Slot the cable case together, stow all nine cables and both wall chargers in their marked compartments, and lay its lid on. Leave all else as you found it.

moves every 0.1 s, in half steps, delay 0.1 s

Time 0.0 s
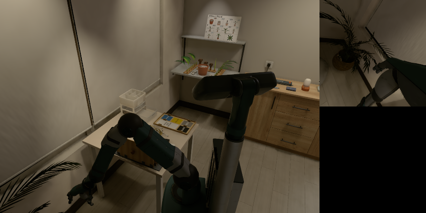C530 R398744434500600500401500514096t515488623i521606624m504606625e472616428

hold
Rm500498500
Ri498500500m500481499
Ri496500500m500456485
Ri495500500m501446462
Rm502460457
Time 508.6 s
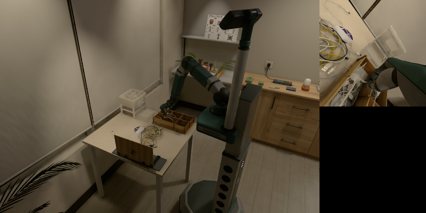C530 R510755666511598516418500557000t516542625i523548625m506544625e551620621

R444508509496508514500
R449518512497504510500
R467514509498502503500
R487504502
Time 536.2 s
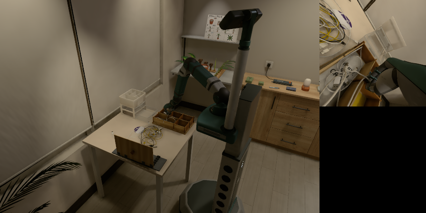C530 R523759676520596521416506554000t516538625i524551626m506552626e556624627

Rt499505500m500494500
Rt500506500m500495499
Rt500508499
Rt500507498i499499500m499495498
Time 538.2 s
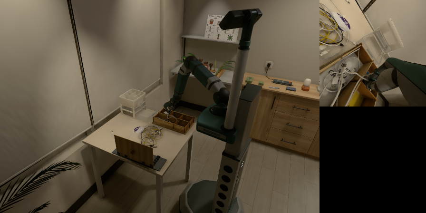C530 R523754676520596521416505554000t514541625i523547624m506549626e557619625

R500480500t502512496
Ri499497499
Rm500492496
Rt502512496
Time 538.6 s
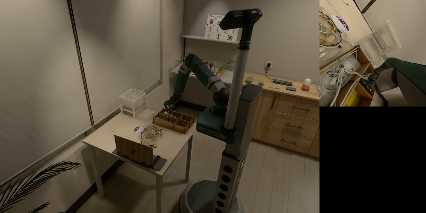C530 R523751676520596521416505554000t514541625i523547625m506549627e558617624

Rt502513496i499497499m499492496
hold
hold
Rt502514495i499496499
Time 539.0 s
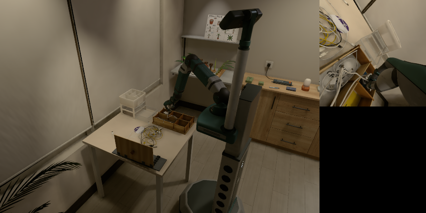C530 R523751676520596521416506554000t514541625i523547625m507549627e558617624

R494500499
R476500493499498502500
R458500489501494503500t502515495m498491496
R450498487501494503500m498491495
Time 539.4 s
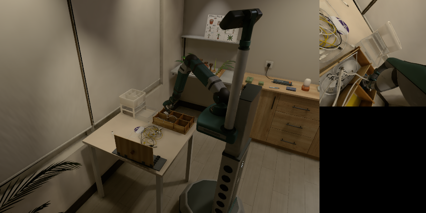C530 R520751675519596521416505554000t514541625i523547624m507550627e557617624

R448500486500494504500i499496498
R452504486500496504500t503515494
R453510485499496506500
R458514485499498506500t503516494m500490495
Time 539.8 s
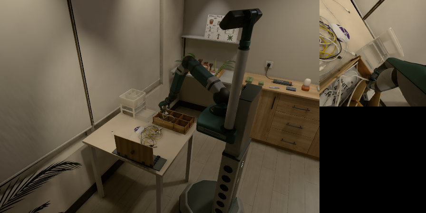C530 R508752672515597521414503550000t514542625i523546624m506549626e551620621

R462516485499500506500i499496499
R470522487498502508500
R478530490498506508500
R490536494496508507500t502517494
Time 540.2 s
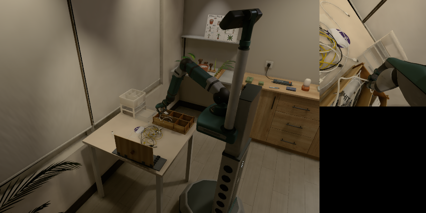C530 R502756670511597520414500551000t515542625i524546624m509549627e548623620

R500540496496510507500i498495498
R504540498496510507500t502518493
R505540499496510507500
R506540501497510505500
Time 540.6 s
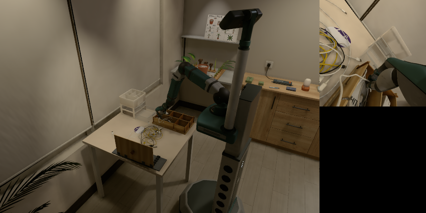C530 R502764669508598516418497557000t515542625i524546624m509550627e546630622

R505540503497508505500
R506540501497508505500
R506534501498506503500
R504522500499504502500
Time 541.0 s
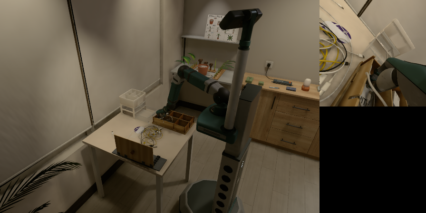C530 R503772669506599514421496562000t515542625i524546624m509550627e546637624

hold
R500500500
R500498500500500500500
hold
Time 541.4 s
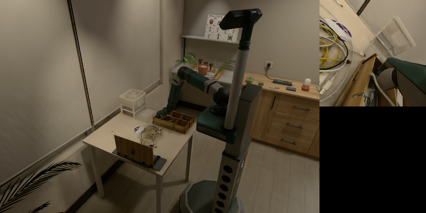C530 R503774669505599513422496563000t515542625i524546624m509550627e546640624

R500500500
hold
hold
hold
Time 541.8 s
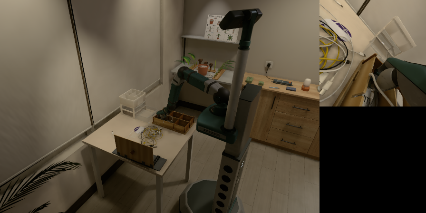C530 R503774669505599513422496563000t515542625i524546624m509550627e546640624

hold
hold
hold
hold
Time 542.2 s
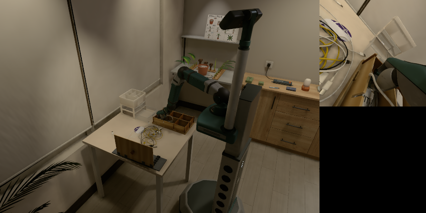C530 R503774669505599513422496563000t515542625i524546624m509550627e546640624

hold
hold
hold
hold
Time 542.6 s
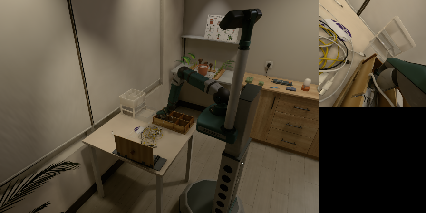C530 R503774669505599513422496563000t515542625i524546624m509550627e546640624

hold
hold
hold
R501500505506494497500
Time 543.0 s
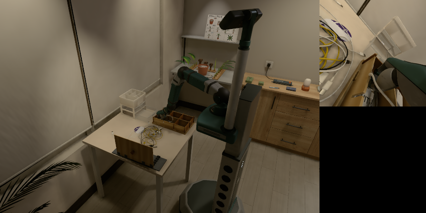C530 R503774669505599513422496563000t515542625i524546624m509550627e546640624

R506502510513486494500
R506502513516484493500
R505502512516484493500
R502500508
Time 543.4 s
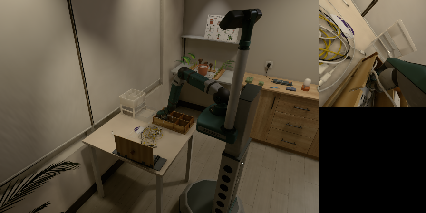C530 R504774672508597523416494554000t515542625i524546624m509550627e546641625

R502500504504496498500
hold
hold
R501500498
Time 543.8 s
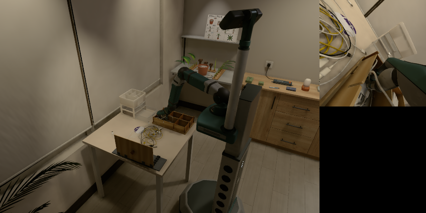C530 R505774672508596525415494552000t515542625i524546624m509550627e546641625

R504500498t502509496i500503500m498496496
R506500497t501493499i501513502m499510499
R506500497t501483500i502522501m499519499
R506498497t500479501i501521500m499518500
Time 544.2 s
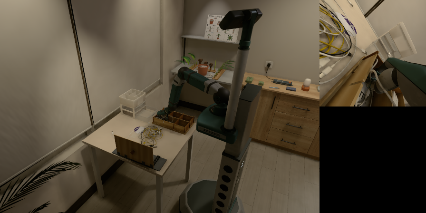C530 R506774672508596525415494552007t516536624i524557626m508559625e546641625

R507498495t500486501i499514500m499513500
R507496495500502500500t500495500i499506500m499505500
R506496497
R506492497
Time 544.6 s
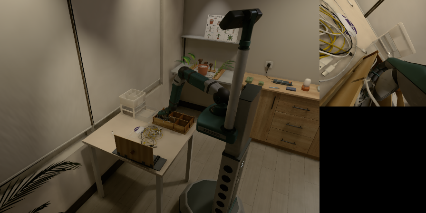C530 R507773671508596525415493553032t516523625i524570626m506571625e547640625

R506490497
R507482495
R507474495
R510464494
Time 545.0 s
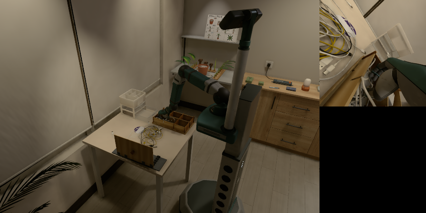C530 R508770670508596525415494553033t516523625i524571626m506571625e547636625

R510458494
R506442497
R503432499
R500450500
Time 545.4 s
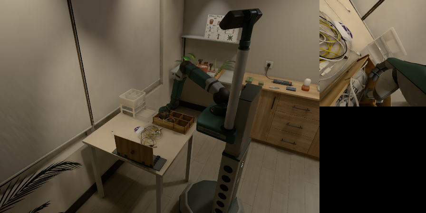C530 R510759669508596526415493553033t516523625i524571626m506571625e550625622

hold
hold
hold
R500460500
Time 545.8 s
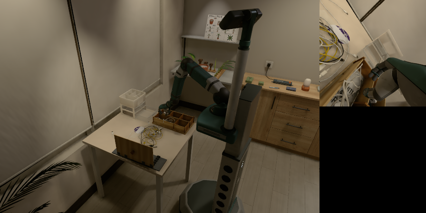C530 R510756669509596525415494553033t516523625i524571626m506571625e550623622

R502422501497502501500
R514404504489508498500
R529414510476518493500
R555440521453534485500
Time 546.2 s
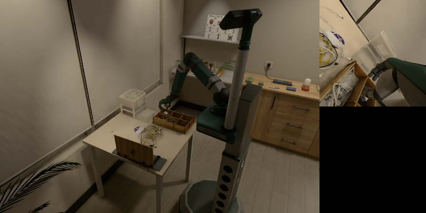C530 R512742669510597520417497556033t516523625i524571626m506571625e554612618

R578464529435552476500
R594476534427562471500
R592482533429562470500
R562488520455542478500
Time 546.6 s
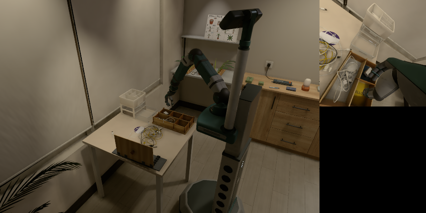C530 R528734673524593471445538574033t516523625i524571626m506571625e563606620

hold
R504498500497504498500
hold
hold
